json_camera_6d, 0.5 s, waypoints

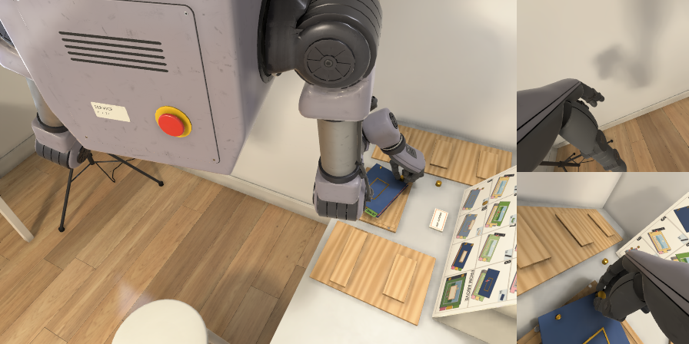R 411 12 1112, 1 67 74, 99 8 -8, 9, tips 16 37 123, 22 62 124, 5 60 124, -12 41 57, -27 38 53. L -335 -247 1257, 5 68 73, -28 71 -65, 96, tips 15 12 123, 26 -105 124, 5 -106 125, -16 -106 122, -40 -102 103. Base. Camera 1619, -5 -69 -73
{"right": {"position": [0.411, 0.012, 1.112], "rotation": [0.109, -0.737, 0.667, 0.994, 0.077, -0.077], "gripper": 0.009, "thumb": [0.016, 0.037, 0.123], "index": [0.022, 0.062, 0.124], "middle": [0.005, 0.060, 0.124], "ring": [-0.012, 0.041, 0.057], "little": [-0.027, 0.038, 0.053]}, "left": {"position": [-0.335, -0.247, 1.257], "rotation": [0.957, 0.172, -0.233, -0.285, 0.709, -0.645], "gripper": 0.096, "thumb": [0.015, 0.012, 0.123], "index": [0.026, -0.105, 0.124], "middle": [0.005, -0.106, 0.125], "ring": [-0.016, -0.106, 0.122], "little": [-0.040, -0.102, 0.103]}, "base": [0.000, 0.000, 0.000]}

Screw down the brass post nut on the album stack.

{"right": {"position": [0.413, 0.014, 1.113], "rotation": [0.464, -0.650, 0.602, 0.886, 0.346, -0.310], "gripper": 0.000, "thumb": [0.021, 0.076, 0.100], "index": [0.020, 0.043, 0.116], "middle": [0.005, 0.040, 0.114], "ring": [-0.012, 0.042, 0.056], "little": [-0.027, 0.040, 0.052]}, "left": {"position": [-0.336, -0.247, 1.257], "rotation": [0.957, 0.172, -0.233, -0.284, 0.709, -0.646], "gripper": 0.096, "thumb": [0.015, 0.012, 0.123], "index": [0.026, -0.105, 0.124], "middle": [0.005, -0.106, 0.125], "ring": [-0.016, -0.106, 0.122], "little": [-0.040, -0.102, 0.103]}, "base": [0.000, 0.000, 0.000]}
